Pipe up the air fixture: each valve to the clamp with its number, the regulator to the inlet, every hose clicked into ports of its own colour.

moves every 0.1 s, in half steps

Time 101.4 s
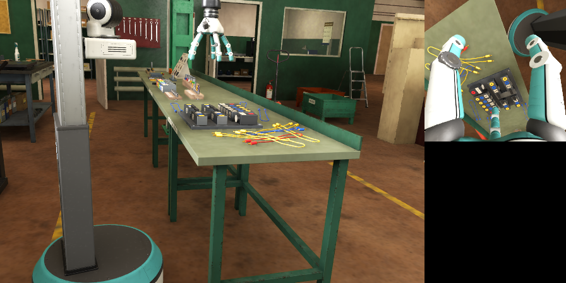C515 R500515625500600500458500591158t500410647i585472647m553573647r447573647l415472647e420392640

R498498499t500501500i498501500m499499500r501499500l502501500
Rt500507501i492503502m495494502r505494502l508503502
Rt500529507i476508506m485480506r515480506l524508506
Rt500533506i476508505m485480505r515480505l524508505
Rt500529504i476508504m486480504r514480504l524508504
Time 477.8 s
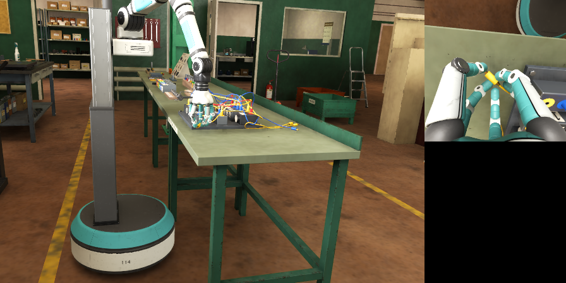C515 R493589647500600500556500583042t500463646i513495647m514519647r485520647l487497647e452443689

R500498502
hold
hold
Rt500505500m498497500r502498500
Rt500511504m495493500r505493500
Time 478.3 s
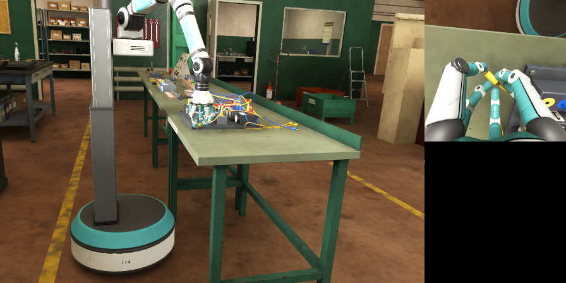C515 R493589647500600500556500583041t500463647i513495647m514519647r485520647l487497647e452443689

hold
Rt500511503m495493500r505493500
Rt500512501m495493499r505493499
Rt500512500m495493499r505493499
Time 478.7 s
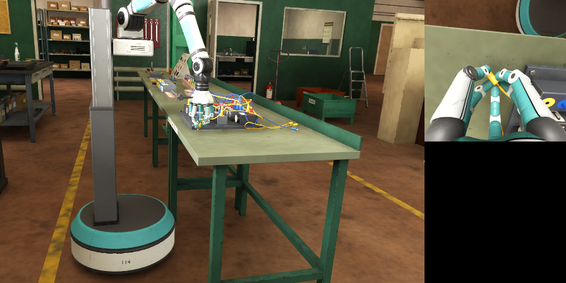C515 R493589647500600500556500583022t500474652i513496646m509512648r491512647l487498647e452443689

Rt500514499m495493499
hold
hold
hold
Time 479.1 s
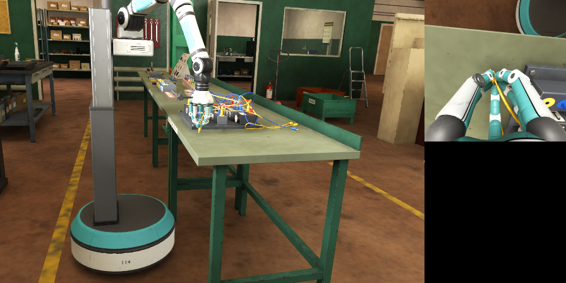C515 R493589647500600500556500583011t500484652i513495646m507510649r493510648l488496647e452443689

Rt500503495m496495496r505495498
Rt500498497i496500498m494493494r507492496
R498494502t500498495m492491492r509490495
R498472502t500505492m490490491r510488494
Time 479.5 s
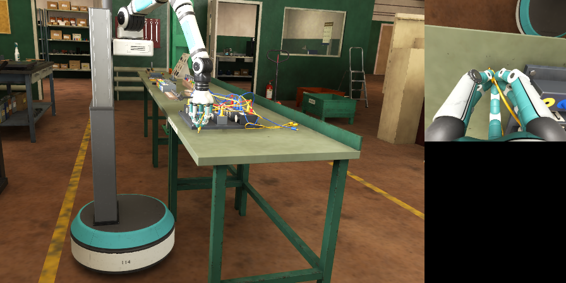C515 R493589647500600500556500583009t500481649i512493646m506507647r494508648l488495647e452443689

R498442502t500515488i496503498m489490491r510488492
R498406502500498500500t500521488m489490492r511489490l503503498
R500384504500492500500t500522492m488490492r509493493
R508376515502480500500t500515499m488490493r507496494l503502498
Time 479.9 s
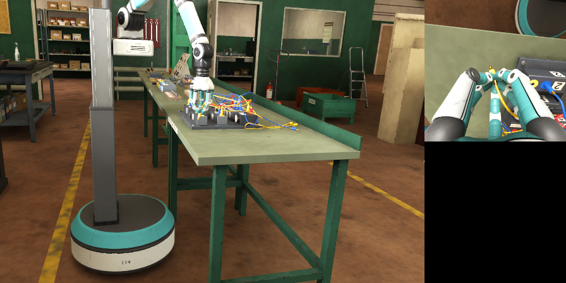C515 R493574647500600499555501583005t500487644i512494646m505508647r495507648l488495647e448429694

R520380535502468500500
R537404563500456500500
R554434587500450500500t500502497m502493496r502494495
R567466600502444500500t500502494m503491495r504491494
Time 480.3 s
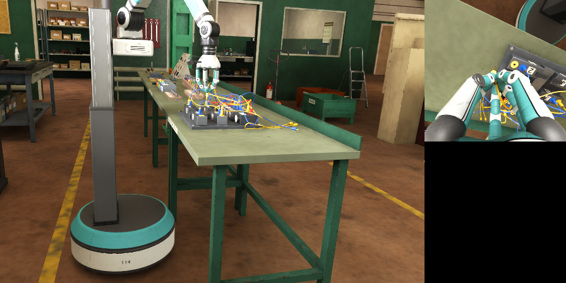C515 R501550659500600499526501596007t500489649i512496646m504510648r494510648l488496646e445416706

R570486607502440500500t500501494m505490496r505488493
R572496609500440500500t500506490m502488493r505487493
R570498609500438500500t500508494m498491495r503493497
R570498611500438500500t500511497m497499499r500499500
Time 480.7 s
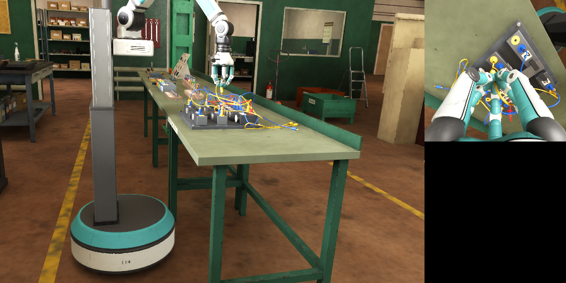C515 R516548680500600499486500599003t500487643i511493646m509503645r496505645l489495646e452415718

R570498609502442500500
R568498608502446498500
R568500607500452498500t500499504m493501500r499498500
R568508607500460498500t500498505m490500499r498495499
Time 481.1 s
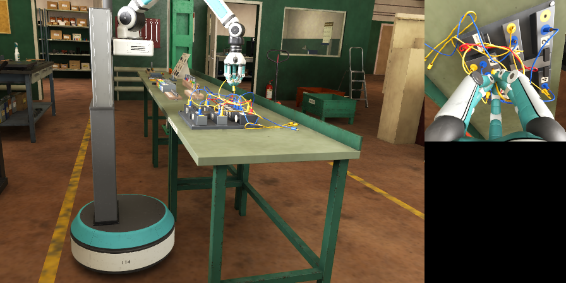C515 R533548707500600499442500582004t500491646i511495646m508508648r495509647l488497646e460418729

R565524602502468500500t500496505m488498497r498493498
R551552580502482500500t500499500m489496495r500495498
R534574552t500501497m494495496r502498498
R515568526m500497498
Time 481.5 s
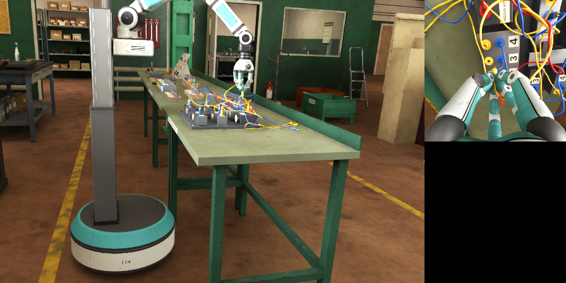C515 R545559724499600500430500572005t500488649i511496646m502508647r491507648l488495646e470429737

R503548508m502498499
R498522500500500498500m502499499r504500499
R496506500t500504498
Rt500506497
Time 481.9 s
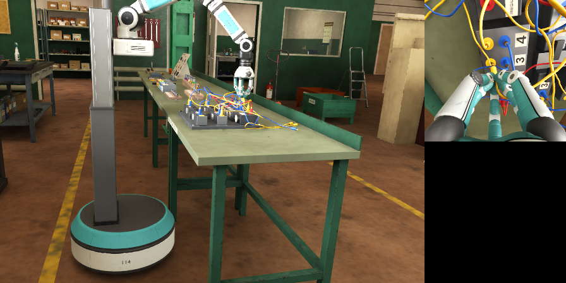C515 R546566726500600500430500572007t500488648i511495646m506509648r492508648l489496646e472433737

Rt500507496
Rt500503498
Rt500502499
hold
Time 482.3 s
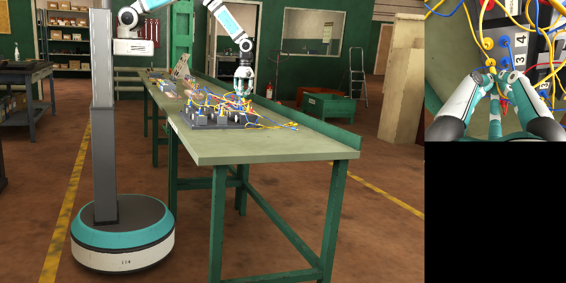C515 R546566726500600500430500572007t500489647i511496645m506509648r493509648l489496646e472433737

Rt500501499
Rt500501499
R498494500
R498474500
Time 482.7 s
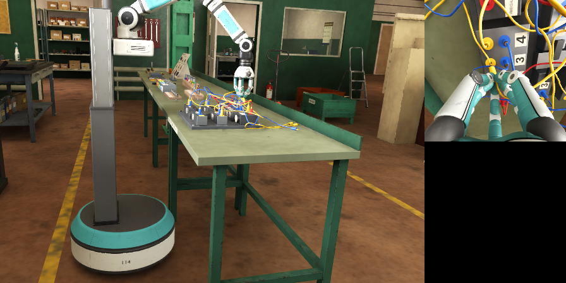C515 R546565726500600500430500572007t500488647i511496645m506509648r493509648l489496646e472433737

R498450500
R496430502
R495424506
R493436525
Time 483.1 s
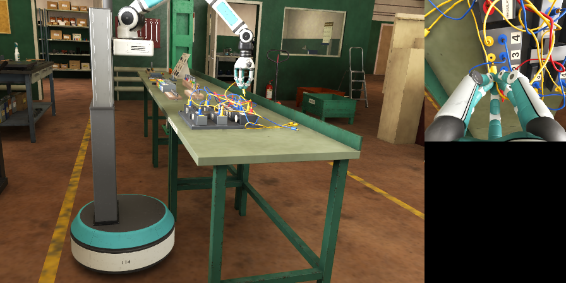C515 R546554726500600500430500572007t500488647i510495645m506509648r493509648l489496646e467425738

R489462543
R491508541
R495548528
R499568510
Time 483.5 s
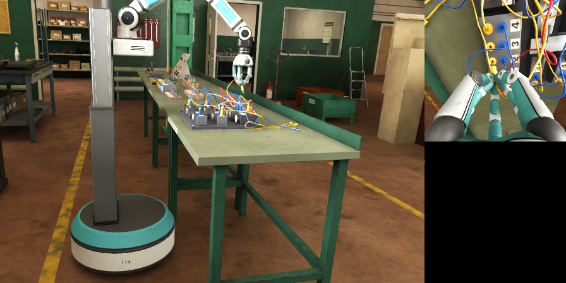C515 R544553734500600500430500572007t500488647i510495645m506509648r493509648l489496646e467424742

R500568500
R498554496
R498536498
R498518498
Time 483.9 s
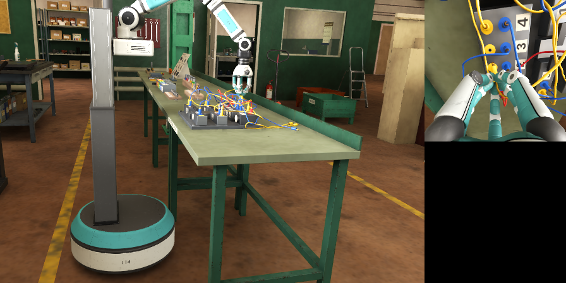C515 R544565734500600500430500572007t500488647i510496645m506509648r493509648l489496646e471431741

hold
hold
hold
hold
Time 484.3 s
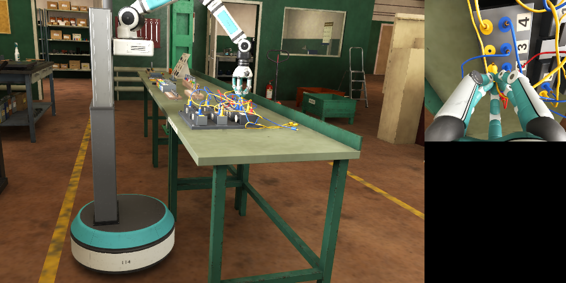C515 R544566734500600500430500572007t500488647i510496645m506509648r493509648l489496646e472432741

R509502475
R517508454
R512514465
R503516492
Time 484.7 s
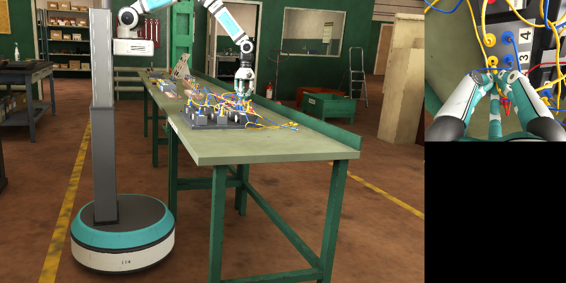C515 R547568727500600500430500572007t500488647i510496645m506509648r493509648l489496646e473435738

R498512504
R497508506
R497508506
R498510504
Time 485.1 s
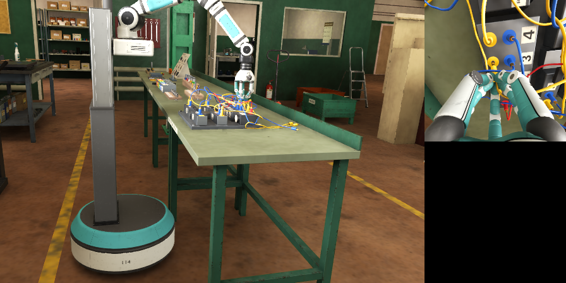C515 R547571729500600500430500572007t500488647i510496645m506509648r493509648l489496646e474437738

R498508502
R498506502
R498502498
R501498492
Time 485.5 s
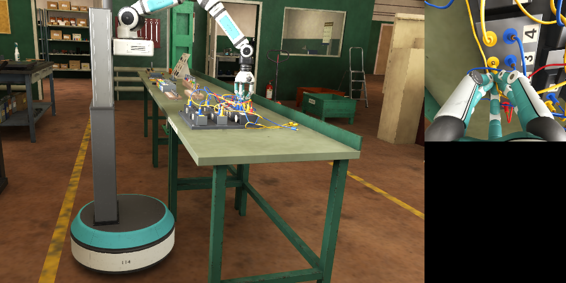C515 R547572729500600500430500572007t500488647i510496645m506509648r493509648l489496646e475438738

R503496490
R503494490
R501494490
R501494490
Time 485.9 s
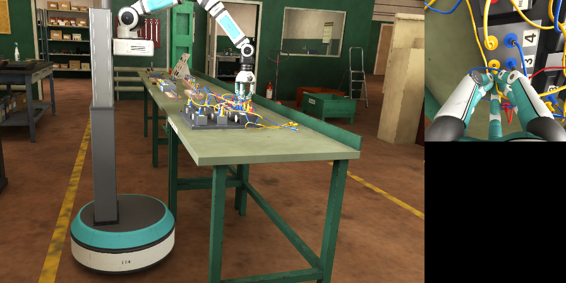C515 R548572727500600500430500572007t500488647i510496645m506509648r493509648l489496646e475439737

R503496490
R503498490
R501498490
R501496490
